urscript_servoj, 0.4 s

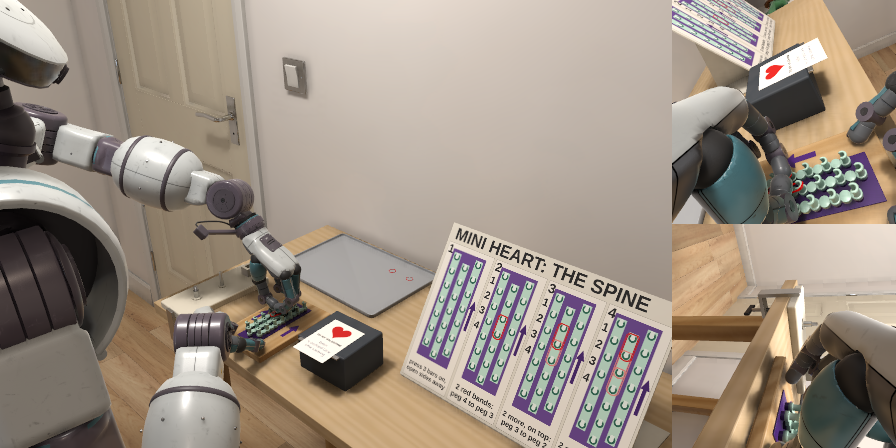R joints 25 14 -50 127 13 -53 -62, 463 191 29, 76 21 -62, -21 98 7, 43, tips 13 15 151, 21 103 153, 8 55 93. L joints 87 69 -88 117 91 -37 -26, 562 208 47, -3 -8 -100, -41 91 -6, 0, tips 25 -48 134, 30 -63 135, 9 -56 79. Torso joints 475. Camera 20 -893 832, 48 76 -44, 83 -55 -5
servoj([0.4424, 0.2520, -0.8801, 2.2131, 0.2260, -0.9287, -1.0892]) # right
rq_move(162) # right
set_thumb([0.013, 0.015, 0.151]) # right
set_index([0.021, 0.103, 0.153]) # right
set_middle([0.008, 0.055, 0.093]) # right
servoj([1.5157, 1.2016, -1.5306, 2.0401, 1.5958, -0.6506, -0.4587]) # left
rq_move(255) # left
set_thumb([0.025, -0.048, 0.134]) # left
set_index([0.030, -0.063, 0.135]) # left
set_middle([0.009, -0.056, 0.079]) # left
set_torso([0.475])

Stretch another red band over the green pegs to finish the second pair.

servoj([0.4473, 0.2491, -0.8826, 2.1906, 0.2281, -0.9443, -1.0886]) # right
rq_move(167) # right
set_thumb([0.024, 0.016, 0.152]) # right
set_index([0.026, 0.099, 0.153]) # right
set_middle([0.009, 0.055, 0.093]) # right
servoj([1.5062, 1.2026, -1.5340, 2.0543, 1.5724, -0.6410, -0.4392]) # left
set_thumb([0.026, -0.061, 0.127]) # left
set_index([0.031, -0.051, 0.127]) # left
